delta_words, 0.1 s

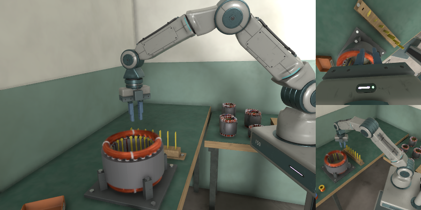R -95 262 782, -1 100 0, 89 1 45, 24. Base. Camera 459, -1 27 96, 100 4 0

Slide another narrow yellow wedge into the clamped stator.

R right 1 away 25 ccw 10 B500500500
